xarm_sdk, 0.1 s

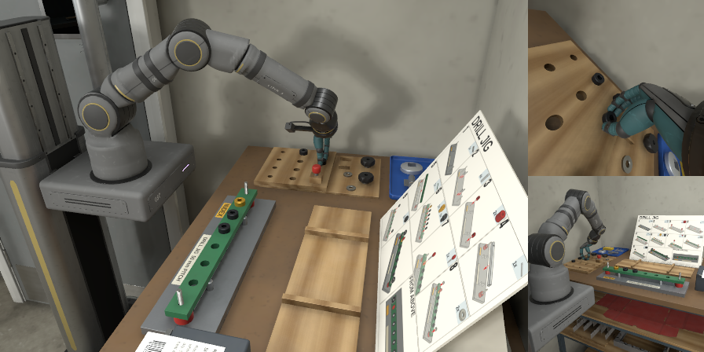R 531 222 31, 0 0 -100, 3 100 0, 19, tips 13 22 105, 20 53 105, 6 54 106. Base. Camera 666 -793 534, -25 84 -48, 96 26 -4
arm.set_servo_cartesian([530.7, 222.1, 30.7, 179.8, 0.0, 178.2])
arm.set_gripper_position(200)
arm.move_thumb(12.6, 22.1, 104.6)
arm.move_index(20.2, 53.2, 105.3)
arm.move_middle(5.5, 54.3, 105.5)
base.move(0.0, 0.0, 0.0)

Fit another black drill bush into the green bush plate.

arm.set_servo_cartesian([531.2, 222.1, 31.3, 179.8, 0.0, 178.2])
arm.set_gripper_position(19)
arm.move_thumb(14.6, 39.2, 99.6)
arm.move_index(19.1, 47.1, 103.4)
arm.move_middle(5.0, 46.8, 102.6)
base.move(-0.1, 0.0, 0.0)
